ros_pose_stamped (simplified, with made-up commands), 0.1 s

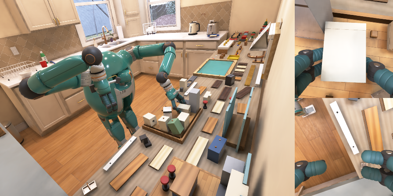R 399 -361 279, 0 -1 -100, 93 -36 0, 43, tips 0 -31 130, 12 30 131, -12 30 130. L 554 45 62, 50 4 -86, 8 -100 0, 45, tips 0 31 145, 12 -31 146, -12 -31 146. Base. Camera 897 -688 639, -55 66 -51, 81 57 -13
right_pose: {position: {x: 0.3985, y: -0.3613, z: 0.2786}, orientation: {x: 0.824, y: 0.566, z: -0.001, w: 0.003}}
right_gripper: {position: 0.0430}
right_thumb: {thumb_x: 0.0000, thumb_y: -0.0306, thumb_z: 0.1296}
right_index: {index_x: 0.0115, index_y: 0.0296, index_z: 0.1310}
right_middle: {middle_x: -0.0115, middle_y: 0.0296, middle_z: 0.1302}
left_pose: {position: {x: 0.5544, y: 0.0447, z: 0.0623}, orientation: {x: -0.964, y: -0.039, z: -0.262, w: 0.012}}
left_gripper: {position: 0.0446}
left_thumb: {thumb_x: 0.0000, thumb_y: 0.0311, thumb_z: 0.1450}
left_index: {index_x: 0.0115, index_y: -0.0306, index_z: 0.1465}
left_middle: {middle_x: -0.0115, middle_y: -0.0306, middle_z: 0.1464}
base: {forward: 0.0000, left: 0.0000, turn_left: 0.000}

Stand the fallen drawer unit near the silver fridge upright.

right_pose: {position: {x: 0.3984, y: -0.3613, z: 0.2787}, orientation: {x: 0.824, y: 0.566, z: -0.001, w: 0.003}}
right_gripper: {position: 0.0431}
right_thumb: {thumb_x: 0.0000, thumb_y: -0.0304, thumb_z: 0.1295}
right_index: {index_x: 0.0115, index_y: 0.0295, index_z: 0.1313}
right_middle: {middle_x: -0.0115, middle_y: 0.0299, middle_z: 0.1301}
left_pose: {position: {x: 0.5444, y: 0.0436, z: 0.0773}, orientation: {x: -0.964, y: -0.039, z: -0.262, w: 0.012}}
left_gripper: {position: 0.0294}
left_thumb: {thumb_x: 0.0000, thumb_y: 0.0147, thumb_z: 0.1408}
left_index: {index_x: 0.0115, index_y: -0.0168, index_z: 0.1434}
left_middle: {middle_x: -0.0115, middle_y: -0.0167, middle_z: 0.1434}
